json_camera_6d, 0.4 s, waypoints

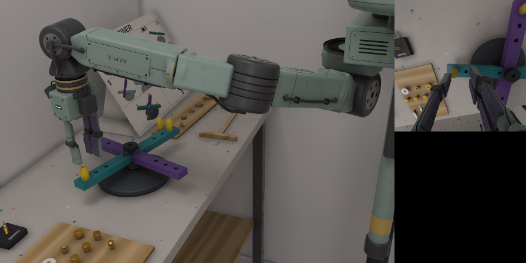R -241 43 977, 5 89 45, 59 -39 70, 36. Camera 595, -5 -89 -45
{"arm": {"position": [-0.241, 0.043, 0.977], "rotation": [-0.805, -0.232, 0.546, 0.591, -0.393, 0.705], "gripper": 0.036}}

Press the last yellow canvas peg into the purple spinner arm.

{"arm": {"position": [-0.183, -0.018, 1.108], "rotation": [-0.941, -0.099, 0.324, 0.333, -0.441, 0.833], "gripper": 0.036}}
